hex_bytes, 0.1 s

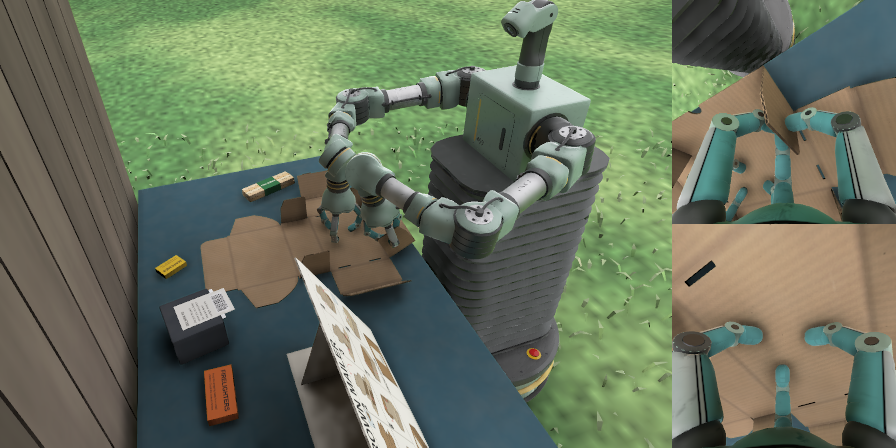R -19 847 1071, -1 100 -1, 75 0 -66, 52, tips 0 -34 136, 28 17 135, -31 16 136. L 114 798 970, 29 95 11, 32 1 -95, 1, tips 0 10 133, 6 -5 132, -6 -5 131. Base. Camera 853, -2 61 79, 100 3 0

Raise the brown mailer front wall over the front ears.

8008008008008008009F78008008008008008008008008007847FD80A8047C07FFFFF800800800800800800800800800800800800
